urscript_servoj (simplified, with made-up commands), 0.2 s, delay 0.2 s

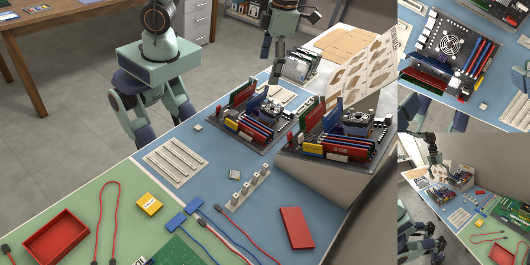R joints -34 12 -31 106 7 64 139, 454 56 231, 0 0 -100, 68 -74 0, 138. Torso joints 312. Base. Camera 771 -612 630, -47 55 -69, 73 68 5
servoj([-0.5993, 0.2048, -0.5344, 1.8484, 0.1190, 1.1183, 2.4212])
rq_move(0)
set_torso([0.312])
set_base([0.000, 0.000, 0.0000])

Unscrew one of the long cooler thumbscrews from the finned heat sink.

servoj([-0.6934, 0.2186, -0.5631, 1.8333, 0.1356, 1.1228, 2.6800])
